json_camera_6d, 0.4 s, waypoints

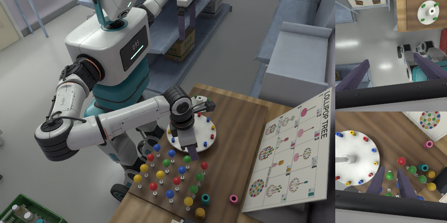R 88 136 814, 25 64 73, 8 73 -67, 36. L 93 -384 1128, 6 68 73, -40 69 -61, 128. Base. Camera 823, -6 -68 -73
{"right": {"position": [0.088, 0.136, 0.814], "rotation": [0.965, -0.228, -0.127, 0.085, 0.735, -0.673], "gripper": 0.036}, "left": {"position": [0.093, -0.384, 1.128], "rotation": [0.917, 0.252, -0.311, -0.395, 0.685, -0.611], "gripper": 0.128}, "base": [0.000, 0.000, 0.000]}

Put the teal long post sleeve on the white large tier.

{"right": {"position": [0.118, 0.225, 0.738], "rotation": [0.958, 0.119, -0.261, -0.265, 0.717, -0.644], "gripper": 0.036}, "left": {"position": [0.093, -0.384, 1.128], "rotation": [0.917, 0.252, -0.310, -0.395, 0.686, -0.611], "gripper": 0.128}, "base": [0.000, 0.000, 0.000]}
